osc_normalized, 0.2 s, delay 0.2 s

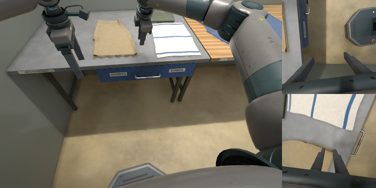R 799 -190 880, 37 0 -93, -93 0 -37, 30. L 591 123 928, 0 0 -100, -100 -1 0, 110. Base. Head -14 53. Camera 128 -19 1285, 58 -15 -80, -25 -97 0

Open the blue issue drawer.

[0.000, 0.000, 0.000, 0.000, 0.000, 0.000, 0.53, 0.000, 0.000, 0.000, 0.000, 0.000, 0.000, -0.71, -0.221, 0.169, -0.070, 0.000, 0.000]
